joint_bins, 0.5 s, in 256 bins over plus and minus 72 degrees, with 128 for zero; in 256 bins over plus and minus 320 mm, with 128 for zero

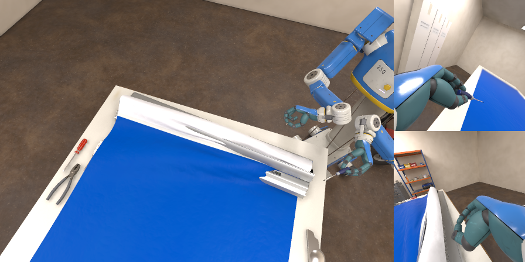R joints 58 3 -37 80 -24 -116 136, 684 -30 202, 78 0 -63, 0 -100 0, 0, tips 17 37 106, 19 53 108, 6 44 68. L joints 32 33 -24 121 -25 -102 135, 634 261 244, 94 0 -34, 0 -100 0, 7, tips 15 -36 124, 24 -59 125, 6 -57 125. Torso joints 662. Base. Camera 1367 323 1161, -27 -45 -85, -88 47 4

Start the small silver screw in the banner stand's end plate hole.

128 128 128 128 128 128 128 0 128 128 128 128 128 128 128 128 128 128 128 128 128 128 128 128 0 128 128 128 128 128 128 128 128 128 128 118 176 113
